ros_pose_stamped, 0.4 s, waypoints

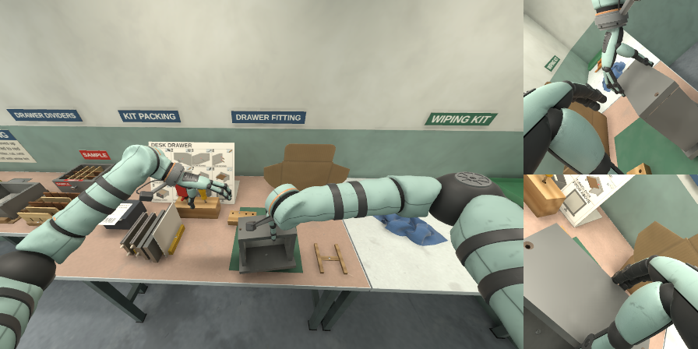R 465 -14 196, -1 0 -100, 99 13 -1, 74, tips 13 -3 105, 18 83 106, 4 84 105. L 493 168 257, 4 -25 -97, -13 96 -25, 81, tips 12 18 99, 18 -97 99, 4 -97 101. Base. Camera 126 4 632, 81 3 -59, 3 -100 0
right_pose: {position: {x: 0.4648, y: -0.0137, z: 0.1959}, orientation: {x: -0.659, y: -0.752, z: 0.002, w: 0.006}}
right_gripper: {position: 0.0742}
right_thumb: {thumb_x: 0.0127, thumb_y: -0.0033, thumb_z: 0.1050}
right_index: {index_x: 0.0181, index_y: 0.0833, index_z: 0.1056}
right_middle: {middle_x: 0.0037, middle_y: 0.0836, middle_z: 0.1054}
left_pose: {position: {x: 0.4926, y: 0.1679, z: 0.2574}, orientation: {x: -0.068, y: 0.990, z: -0.125, w: 0.009}}
left_gripper: {position: 0.0806}
left_thumb: {thumb_x: 0.0123, thumb_y: 0.0182, thumb_z: 0.0987}
left_index: {index_x: 0.0181, index_y: -0.0971, index_z: 0.0994}
left_middle: {middle_x: 0.0035, middle_y: -0.0974, middle_z: 0.1007}
base: {forward: 0.0000, left: 0.0000, turn_left: 0.000}

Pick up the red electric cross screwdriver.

right_pose: {position: {x: 0.4661, y: -0.0140, z: 0.1945}, orientation: {x: -0.660, y: -0.751, z: 0.003, w: 0.006}}
right_gripper: {position: 0.0590}
right_thumb: {thumb_x: 0.0150, thumb_y: 0.0476, thumb_z: 0.0980}
right_index: {index_x: 0.0172, index_y: 0.0501, index_z: 0.1055}
right_middle: {middle_x: 0.0037, middle_y: 0.0625, middle_z: 0.1044}
left_pose: {position: {x: 0.4926, y: 0.1681, z: 0.2573}, orientation: {x: -0.068, y: 0.990, z: -0.125, w: 0.009}}
left_gripper: {position: 0.0804}
left_thumb: {thumb_x: 0.0131, thumb_y: 0.0188, thumb_z: 0.0983}
left_index: {index_x: 0.0182, index_y: -0.0978, index_z: 0.0988}
left_middle: {middle_x: 0.0036, middle_y: -0.0975, middle_z: 0.1006}
